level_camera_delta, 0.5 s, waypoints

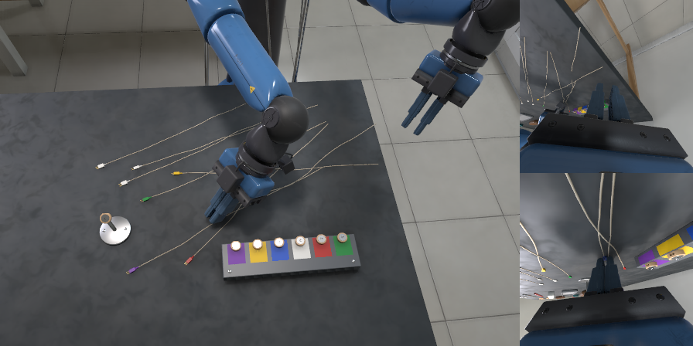R -47 670 278, -50 77 -40, 62 0 -78, 5. L 314 576 425, -27 91 -33, 77 1 -63, 14. Camera 691, 4 88 48, 100 -5 0

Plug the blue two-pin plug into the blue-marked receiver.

R530460500500469500495 L500500499
